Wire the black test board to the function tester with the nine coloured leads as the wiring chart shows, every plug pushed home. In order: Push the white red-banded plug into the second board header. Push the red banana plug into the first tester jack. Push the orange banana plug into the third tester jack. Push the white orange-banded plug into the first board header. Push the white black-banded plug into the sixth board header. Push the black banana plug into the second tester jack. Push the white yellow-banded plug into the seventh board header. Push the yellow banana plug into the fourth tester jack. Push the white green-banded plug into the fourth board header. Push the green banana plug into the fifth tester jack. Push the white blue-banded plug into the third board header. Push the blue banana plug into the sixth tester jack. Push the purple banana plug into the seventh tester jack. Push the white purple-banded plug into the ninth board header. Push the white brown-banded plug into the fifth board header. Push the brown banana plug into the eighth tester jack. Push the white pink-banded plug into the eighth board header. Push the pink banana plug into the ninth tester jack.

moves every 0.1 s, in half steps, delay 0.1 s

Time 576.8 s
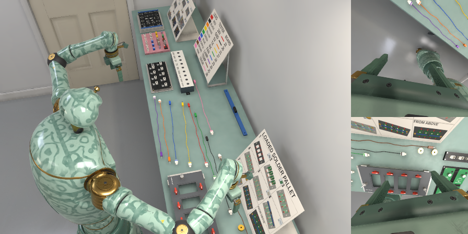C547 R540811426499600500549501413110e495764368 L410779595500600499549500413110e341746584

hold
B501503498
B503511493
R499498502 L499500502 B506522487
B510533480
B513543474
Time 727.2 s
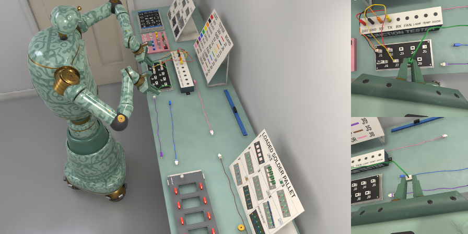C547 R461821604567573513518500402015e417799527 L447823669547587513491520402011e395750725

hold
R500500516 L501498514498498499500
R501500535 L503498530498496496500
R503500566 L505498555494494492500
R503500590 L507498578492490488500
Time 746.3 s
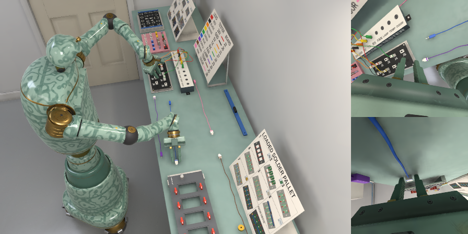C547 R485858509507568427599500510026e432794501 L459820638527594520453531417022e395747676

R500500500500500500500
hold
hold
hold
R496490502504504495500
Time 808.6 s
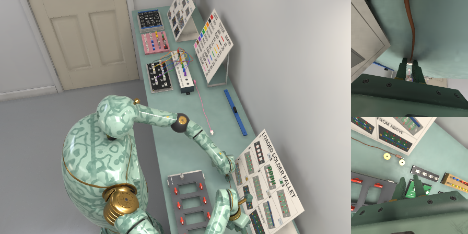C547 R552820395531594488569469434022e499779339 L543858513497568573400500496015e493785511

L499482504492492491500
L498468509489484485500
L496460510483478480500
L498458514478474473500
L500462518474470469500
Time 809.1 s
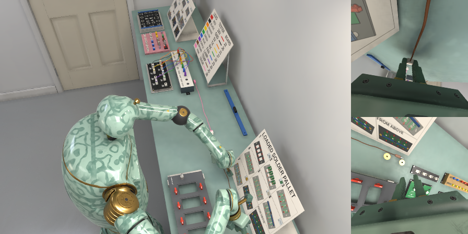C547 R552820395531594489569469434022e499779339 L542853514498574567402510486016e494778520

L501466520474468469500
L503466521472466468500
L504466520474466466500
L503466521474468466500
L503466521474468466500e472468566
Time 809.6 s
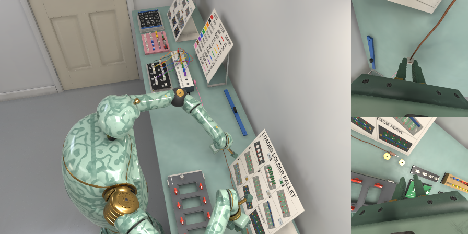C547 R552820395531594489569469434022e499779339 L543844519505587549416530454015e491768539

L503466521472468468500
L503468518472468468500
L500472516474468466500
L491480511474468466500
L482486505474468466500
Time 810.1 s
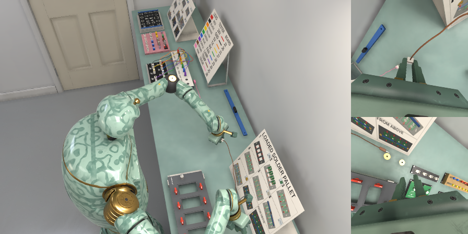C547 R552820395531594489569469434022e499779339 L544836524520593530445537425015e482762556

L477490502472468468500
L477490502474468469500
L477490502475470468500
L477490502477470469500
L482492503478476473500
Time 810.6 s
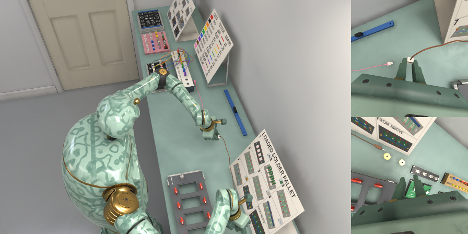C547 R552820395531594489569469434022e499779339 L539833525541590518480528406015e470763568

L486494501483480480500
L492494501489486485500
L494496500494492492500
hold
hold
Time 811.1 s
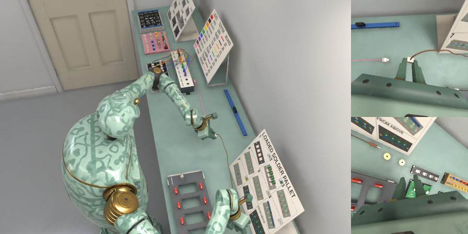C547 R552820395531594488569469434022e499779339 L536831525552584514499516401015e463766574

hold
hold
hold
hold
B500505500
B499513500
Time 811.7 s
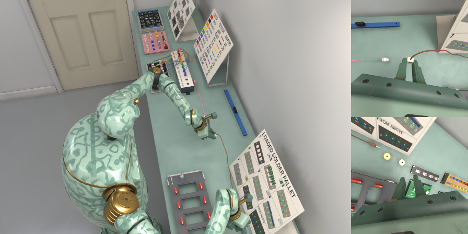C547 R552820395531594488569469434022e499779339 L536831526553584514500516401015e463766574

B498521500
B498529500
B498537500
B498543500
B497548500
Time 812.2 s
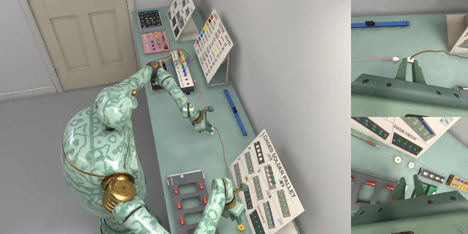C547 R549820409531594489569469434022e496779351 L532831539552584514500516401015e459766585

B496553500
B496558499
B496559499
B496560500
B496560500
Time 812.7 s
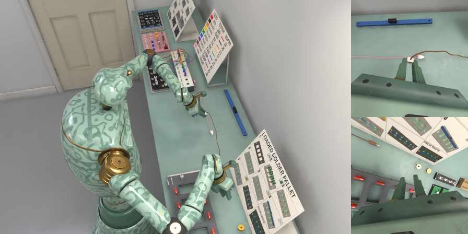C547 R541820437531594488569469434022e488779378 L524831567553584513499516401015e452766612

B497559500
B497556500
B497551500
B497548500
B497542500
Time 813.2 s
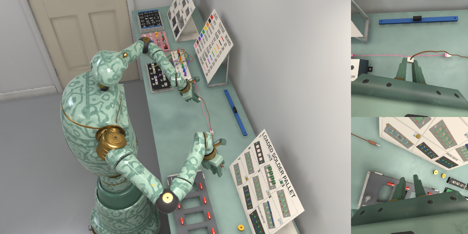C547 R534820466531594488569469434022e481779407 L517831596553584513499516401015e445766641

B497535500
B498528500
B499520500
B500511500
hold
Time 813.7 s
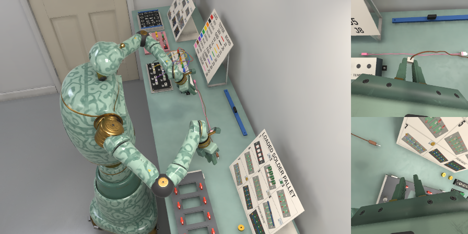C547 R530820480531594488569469434022e476779423 L513831610553584513499516401015e440766658

hold
hold
hold
hold
R500504506496496502500
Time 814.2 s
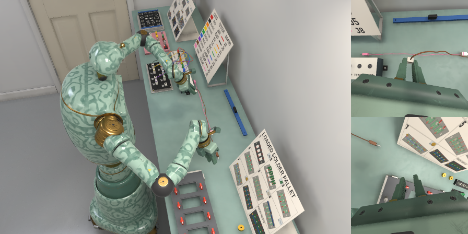C547 R530820481531594488569469434022e476779424 L513831611553584514499516401015e440766659

R501510514492492503500
R503518530485486508500
R506526542478478513500
R508532555471472515500
R507540562467468516500
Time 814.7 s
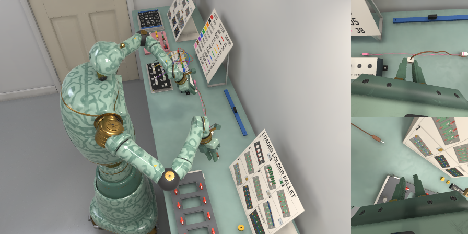C547 R531825487527594480579467448022e481781432 L513831611553584514499516401015e440766659

R509542569464464519500
R509542569464464519500
R512540569463464518500
R510542567463462518500
R512542569464462519500e512510617
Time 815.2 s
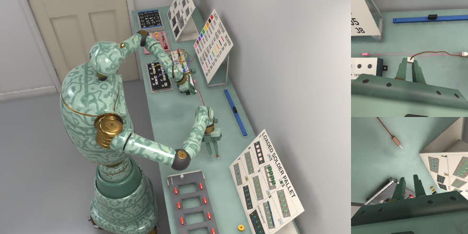C547 R533836505521588457595471487022e492784458 L513831610553584514499516401015e440766659

R512542569464464519500
R511542563464464517500
R508546555466464518500
R507544543470468516500
R506540532475472513500
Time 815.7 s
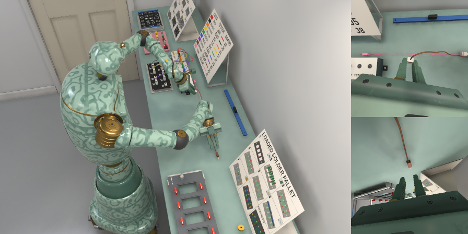C547 R536847521523575438596490525022e491789489 L513831611553584514499516401015e440766659

R504530520482478508500
R504518511488486505500
hold
hold
hold
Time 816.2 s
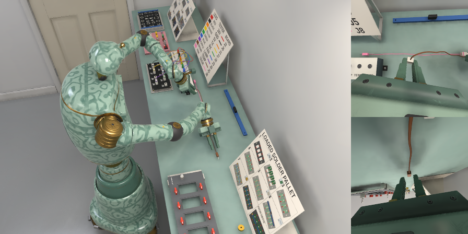C547 R537853525528568432592500538022e485792504 L513831611553584514499516401015e440766659

R502508489
R507512480503500500500
R508516475
R508516478
R505516483
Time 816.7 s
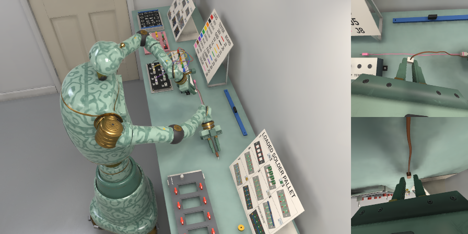C547 R539856521528569433592500538022e486793501 L513831610553584514499516401015e440766659

R502514489
hold
R500504497
hold
R500500500500500500478
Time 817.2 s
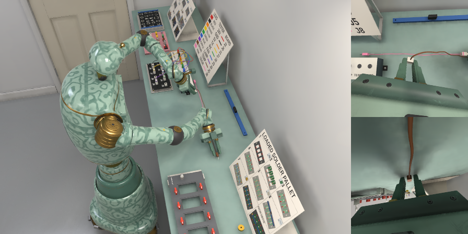C547 R539858519528569433592500538022e485794500 L513831611553584514499516401015e440766659

hold
hold
hold
hold
hold
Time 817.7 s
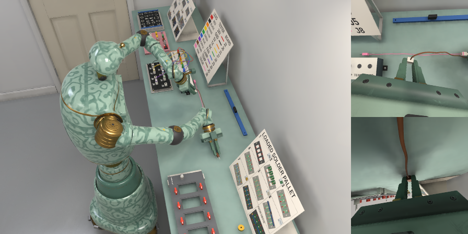C547 R539858519528568433592500538011e485794500 L513831611553584514499516401015e440766659

hold
hold
R496494499505504497500 L499494489497498497500
R492482501511510494500 L497490479497496495500
R487466502519518490500 L497488470495494493500
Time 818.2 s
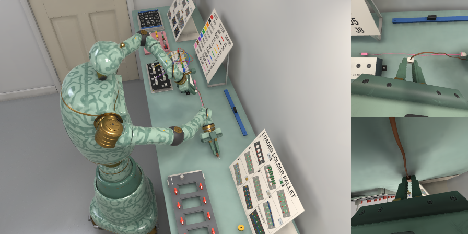C547 R539857519528570434593497536011e486794499 L513830609553584513501515401015e440766659

R483456507525524487500 L496488468495494493500
R480458504530530484500 L498488469494494492500
R479462503536534481500 L497486470495494490500
R479466500538536480500 L497486470495494490500
R479466503538536480500 L496486468494494492500
